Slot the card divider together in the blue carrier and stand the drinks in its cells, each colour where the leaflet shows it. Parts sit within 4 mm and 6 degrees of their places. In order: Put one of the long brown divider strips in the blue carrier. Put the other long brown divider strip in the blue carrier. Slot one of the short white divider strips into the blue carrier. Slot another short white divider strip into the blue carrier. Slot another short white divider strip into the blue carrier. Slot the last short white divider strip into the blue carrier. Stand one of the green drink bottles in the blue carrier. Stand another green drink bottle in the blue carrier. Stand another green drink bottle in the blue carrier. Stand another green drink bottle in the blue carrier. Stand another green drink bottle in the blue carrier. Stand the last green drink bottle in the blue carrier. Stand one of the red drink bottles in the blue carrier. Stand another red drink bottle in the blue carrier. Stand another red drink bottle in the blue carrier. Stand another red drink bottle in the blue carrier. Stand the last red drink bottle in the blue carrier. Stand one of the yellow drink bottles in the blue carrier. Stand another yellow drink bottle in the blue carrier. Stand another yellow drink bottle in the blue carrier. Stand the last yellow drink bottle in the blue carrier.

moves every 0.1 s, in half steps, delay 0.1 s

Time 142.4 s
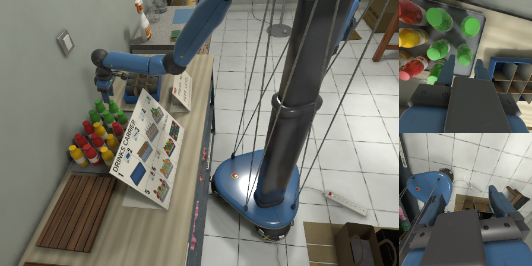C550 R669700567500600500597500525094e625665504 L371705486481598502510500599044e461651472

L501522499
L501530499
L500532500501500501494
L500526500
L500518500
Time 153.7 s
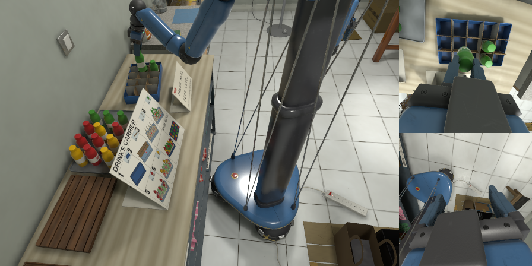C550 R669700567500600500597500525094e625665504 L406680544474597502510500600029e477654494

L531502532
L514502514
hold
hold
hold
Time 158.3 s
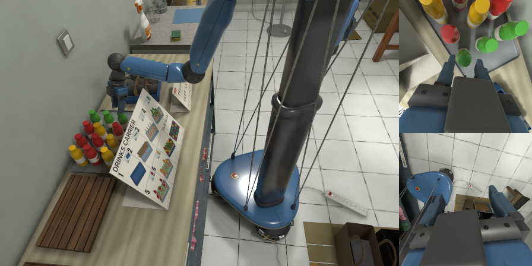C550 R669700567500600500597500525094e625665504 L387705465476595478432500574044e479660469

L500510500
L500522497
L500530497
L500532500501500501494
L501526501
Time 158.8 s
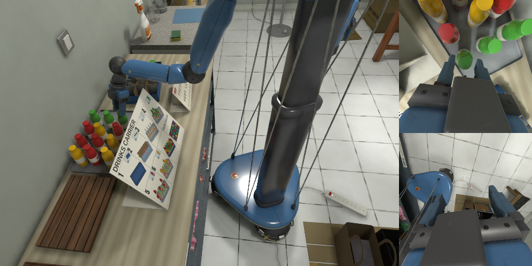C550 R669700567500600500597500525094e625665504 L387710465476595478432500574044e480660468

L501518501500500500500
L500508500
hold
L500500500500500500494
hold
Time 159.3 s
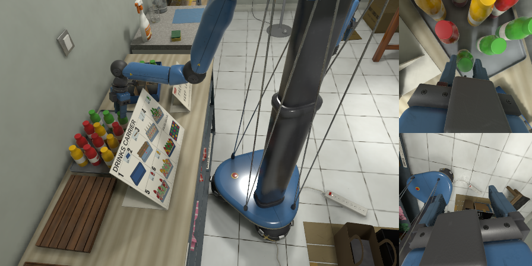C550 R669700567500600500597500525094e625665504 L387713465476595478432500574032e480660468

L500500500500500500494
hold
L500498500500500500494
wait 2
L501484499
L500466503
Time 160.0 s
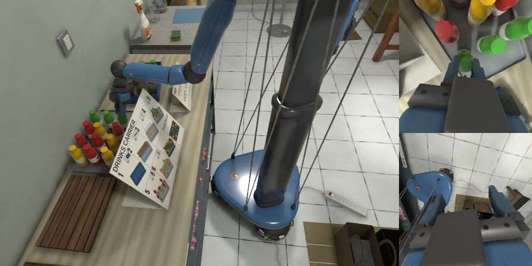C550 R669700567500600500597500525094e625665504 L387713465476595478432500574029e480660468

L500444520500502500500
L499428540500506500500
L499428562500512500500
L496438582500522500500
L496448593500530500500
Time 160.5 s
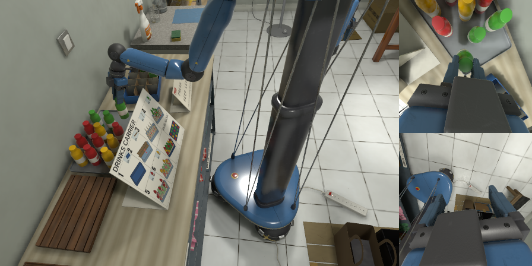C550 R669700567500600500597500525094e625665504 L387697476474595480438500578029e478660471

L497454598500534500500
L497458600500536500500
L497464600500536500500
L496468605500536500500
L497472603501534499500
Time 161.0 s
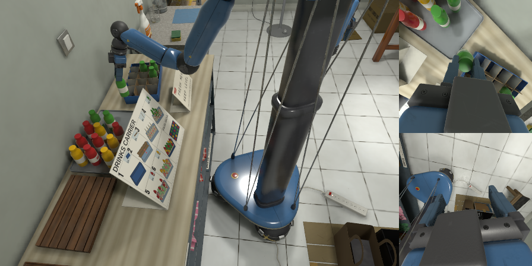C550 R669700567500600500597500525094e625665504 L386686503469594489467501594029e474657480

L497476606503534500500
L497480606501536501500
L497484606500536500500
L497488606500532500500
L497494600501524501500
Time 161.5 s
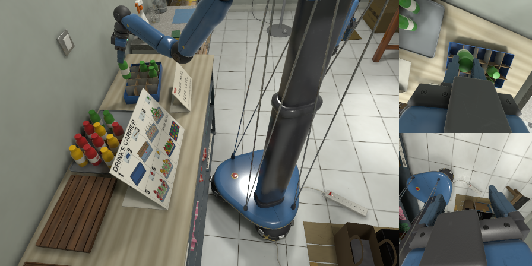C550 R669700567500600500597500525094e625665504 L385680536468595500502501600029e467649494

L499498591501516501500
L499500565500508500500
L499500540
L498500518
hold
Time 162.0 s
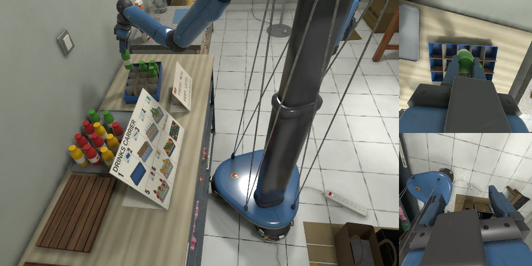C550 R669700567500600500597500525094e625665504 L384681552468595503510501600029e464644501

L500498497
hold
hold
hold
L500510500
L501528499
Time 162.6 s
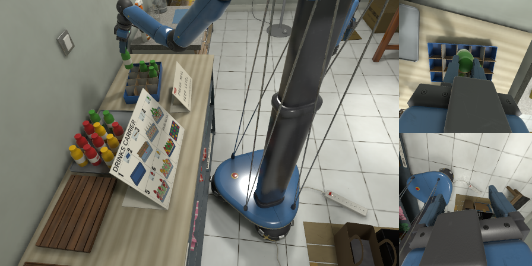C550 R669700567500600500597500525094e625665504 L384681552468595503510500600029e464643502

L500554497
L500574497
L501590499
L500594500
L501584501
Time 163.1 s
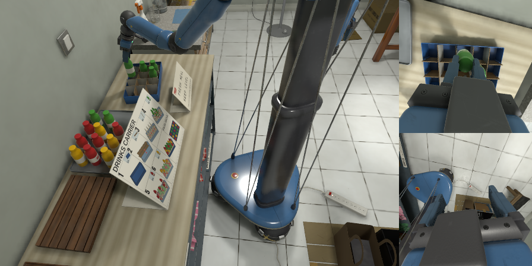C550 R669700567500600500597500525094e625665504 L384697551468595503510500600029e466645500

L503564500
L501540499
L500520500500500500515
L500508500
hold
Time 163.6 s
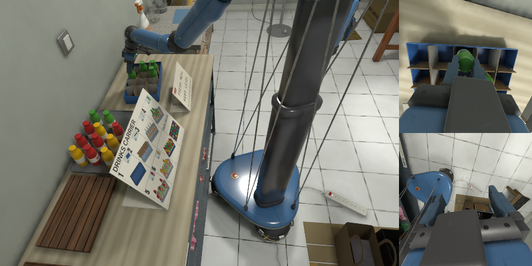C550 R669700567500600500597500525094e625665504 L384713552468595503510501600029e465644501

L501500499
hold
hold
hold
hold
L500476500
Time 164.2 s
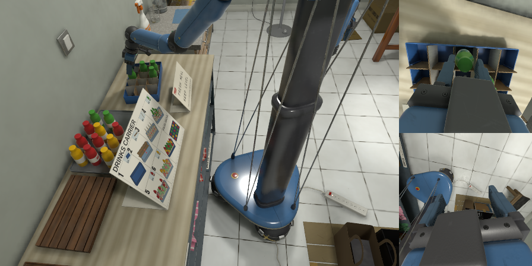C550 R669700567500600500597500525094e625665504 L384714552468595503510501600044e465644501

L500450497
L499436482501500499500
L493436462
L487448435500500497500
L483466411499500496500
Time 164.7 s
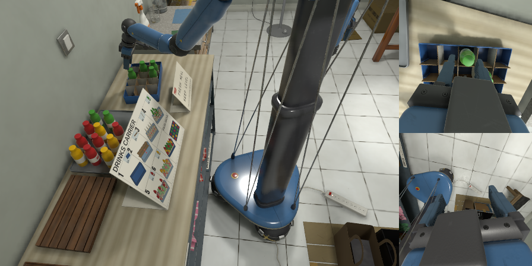C550 R669700567500600500597500525094e625665504 L383701548468595503510500600044e466647498

L481482401499500496500
L480494399499500496500
L481502401500500494500
L481504401500500494500
L483508399497500494500
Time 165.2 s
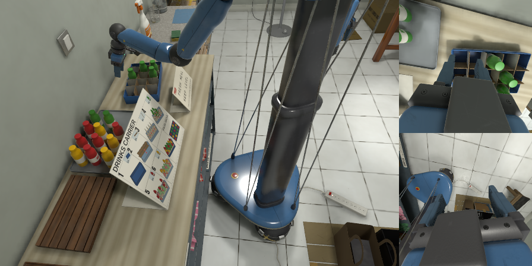C550 R669700567500600500597500525094e625665504 L378696521472596503510500600044e466651486

L483510399497500494500
L481514401500500494500
L481516401500500494500
L481518401499500496500
L481518401499500496500
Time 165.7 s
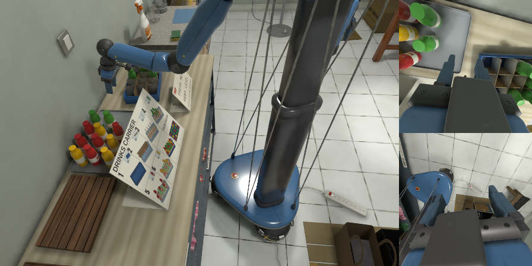C550 R669700567500600500597500525094e625665504 L374700494478597503510499599044e464652475

L484520406
L484518418499498499500
L488514439
L493508462
L497504483
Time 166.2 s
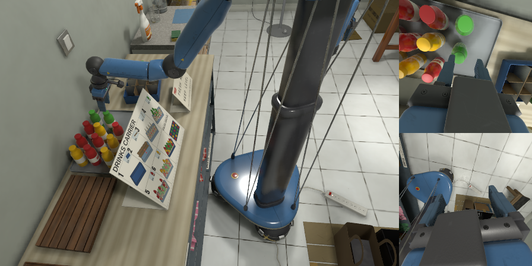C550 R669700567500600500597500525094e625665504 L369705470480598502510500600044e461651466

hold
L500498500
hold
L500502500
L499510499
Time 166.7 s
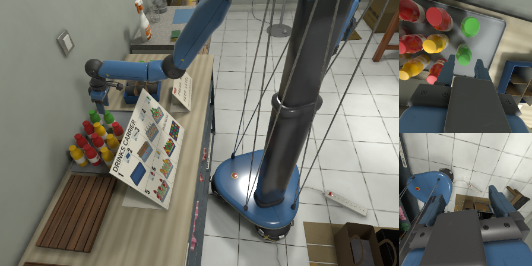C550 R669700567500600500597500525094e625665504 L369705468480598502510500600044e461651466

L500520497
L500528497
L500532500500502500494
L500526500
L500518500500500500500
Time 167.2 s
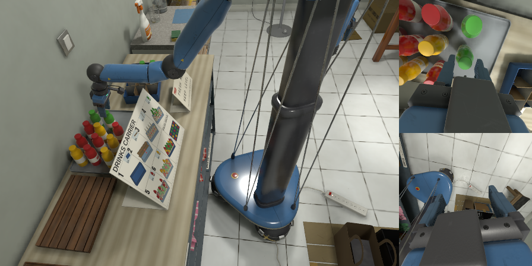C550 R669700567500600500597500525094e625665504 L369711468480598502510500599044e460650465

L500510500
L500502500
L501500499500500500494
hold
L500498500500500500494
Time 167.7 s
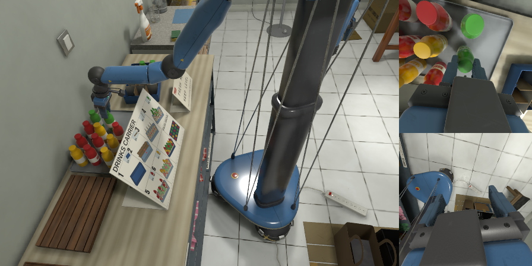C550 R669700567500600500597500525094e625665504 L369714468480598502510500599032e460650465

hold
L500498500500500500494
hold
L500498500500500500494
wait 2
L500482500
L501464501
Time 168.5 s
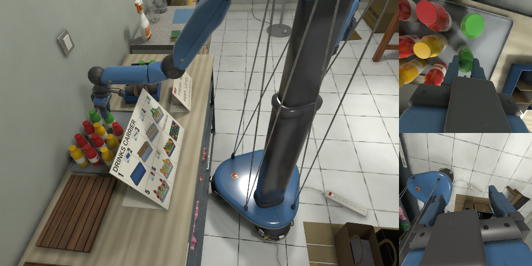C550 R669700567500600500597500525094e625665504 L369714468480598502510500599029e460650465

L508442517
L518426536
L526424558
L534434575
L540444587
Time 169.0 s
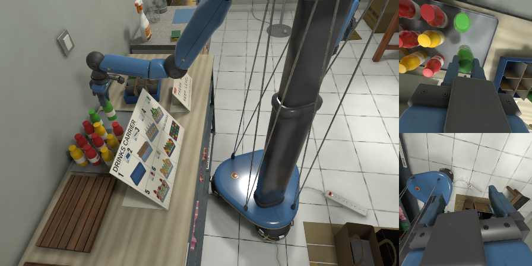C550 R669700567500600500597500525094e625665504 L372698475480598502510500600029e463652468

L541452591
L543458592
L543462595
L541468597
L543474598
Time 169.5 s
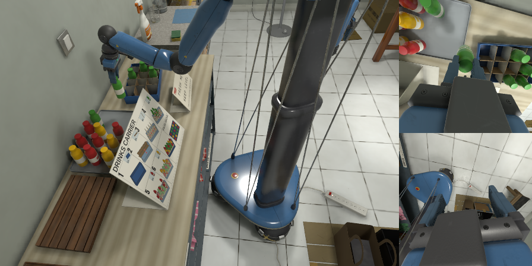C550 R669700567500600500597500525094e625665504 L383685500480598502510500600029e467654478

L545478598
L545484598
L541490594
L537496587
L529502564
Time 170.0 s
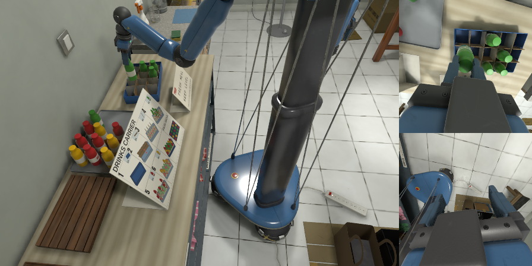C550 R669700567500600500597500525094e625665504 L395680527480598502510500600029e471653488

L519504540
L508500517
hold
hold
hold
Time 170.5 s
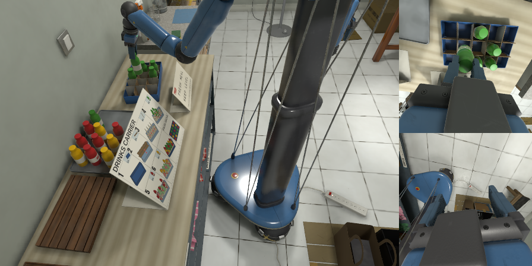C550 R669700567500600500597500525094e625665504 L400681537480598502510500600029e472652493

hold
L500512500
L500528500
L500554500
L500576500
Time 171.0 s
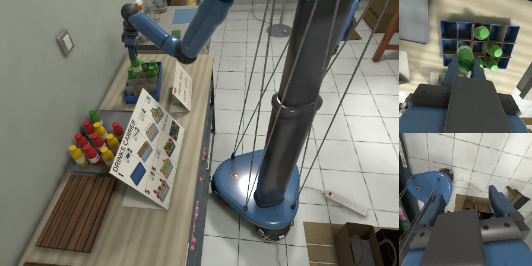C550 R669700567500600500597500525094e625665504 L399684537480598502510500600029e473653492

L501590499
L500592500
L501584499
L501566499
L500540500
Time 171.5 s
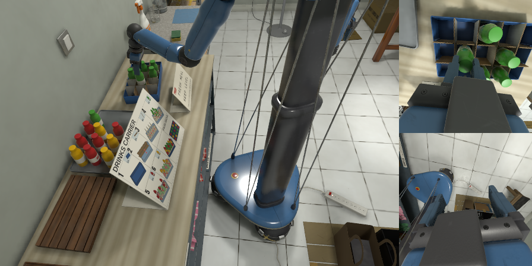C550 R669700567500600500597500525094e625665504 L399708537480598502510500599029e476655490

L500522500500500500515
hold
hold
L501500499
hold
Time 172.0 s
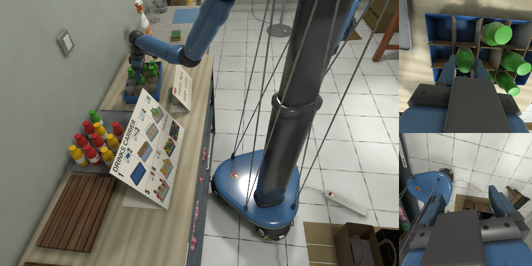C550 R669700567500600500597500525094e625665504 L399714537480598502510500600044e476655490

hold
hold
L500476500
L499452499
L490438487
L481436471
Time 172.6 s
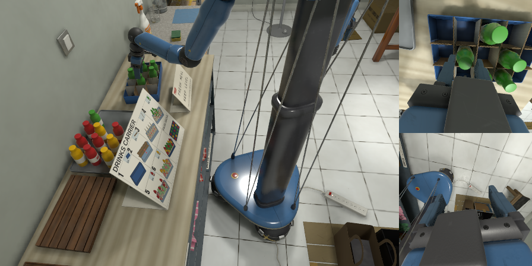C550 R669700567500600500597500525094e625665504 L399709537480598502510500599044e476655490

L464446449501500501500
L450464431500500503500
L442480420
L440490419500500503500
L440500419
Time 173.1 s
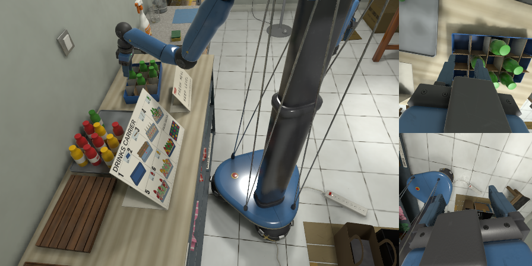C550 R669700567500600500597500525094e625665504 L389697522479598502510500599044e471654485

L440504419500500503500
L442506420
L442510420500500503500
L442512420
L442514420500500503500
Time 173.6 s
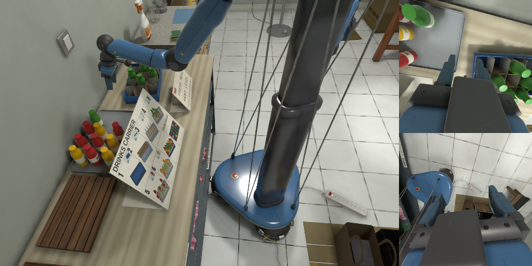C550 R669700567500600500597500525094e625665504 L372698500477597503510500599044e462651478

L442516420499498504500
L444518420499498504500
L447518426500500503500
L451518433
L465512453
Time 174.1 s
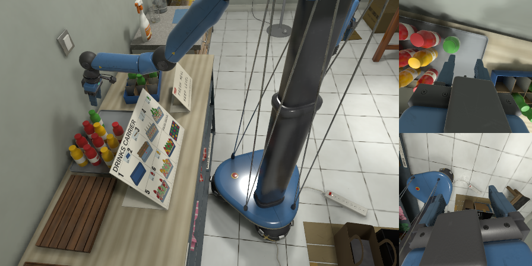C550 R669700567500600500597500525094e625665504 L356703478475597502510500600044e451643470

L479508470
L490502487
hold
L501498501
hold
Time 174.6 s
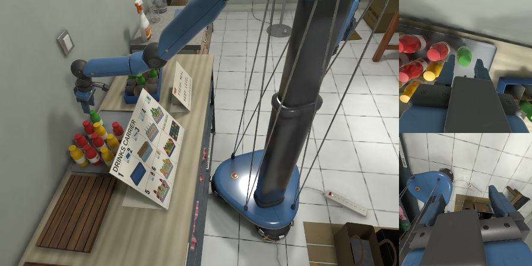C550 R669700567500600500597500525094e625665504 L351705470475597503510500600044e445637467

hold
hold
L499512499
L500522497
L500528497
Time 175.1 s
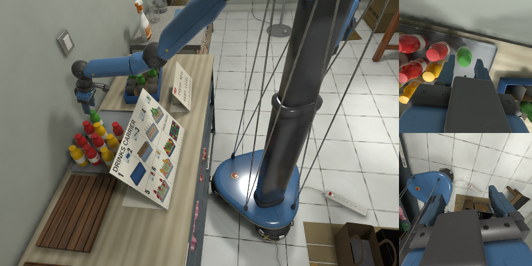C550 R669700567500600500597500525094e625665504 L351707470475597502510500600044e445637467

L500532500501500501494
L500526500
L500518500
hold
L500502500500500500494
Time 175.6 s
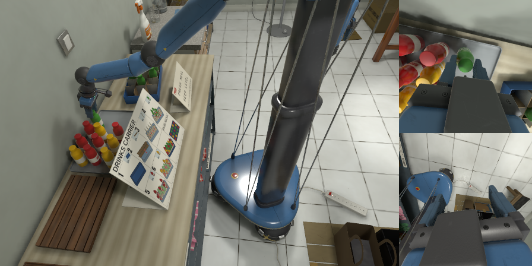C550 R669700567500600500597500525094e625665504 L351714470474597503510500600038e443635466

hold
L500498500500500500494
hold
L500500500500500500494
hold
L501500501500500500494
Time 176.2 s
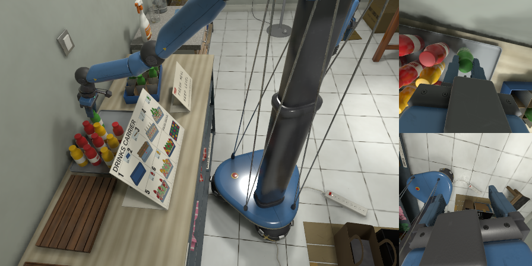C550 R669700567500600500597500525094e625665504 L351714470474597503510500600029e443635466

L501496501
L500484500
L501466501
L508442514
L518424533
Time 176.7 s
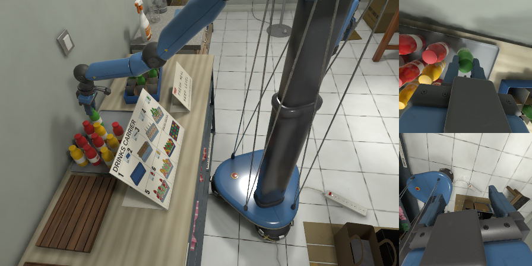C550 R668700567500600500597500525094e625665504 L351709471474597503510500600029e444637466

L529424556
L537434573
L541444583
L544450588
L544458591
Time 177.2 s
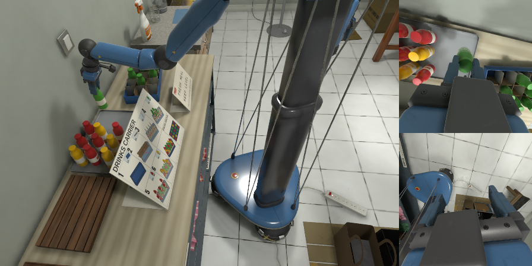C550 R669700567500600500597500525094e625665504 L360691488474597503510500600029e453644473

L545464593
L547468594
L548472593
L547478594
L547484594
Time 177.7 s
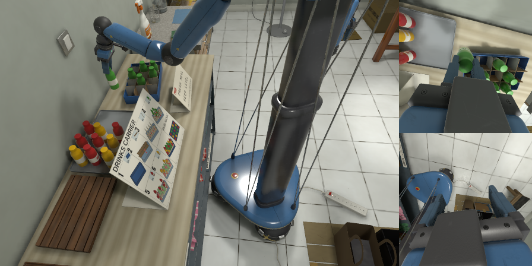C550 R669700567500600500597500525094e625665504 L373682514474597503510500600029e459647484

L547490591
L543496584
L530500563
L519502537
L510502516
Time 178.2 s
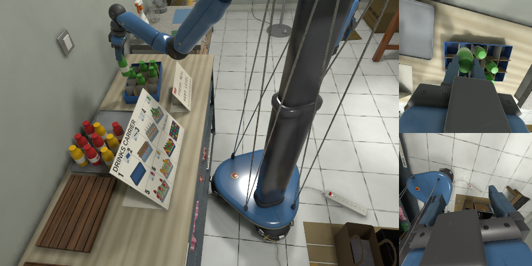C550 R669700567500600500597500525094e625665504 L384681535474597503510500600029e464647493

hold
hold
L499498499
L500500500
L500510500
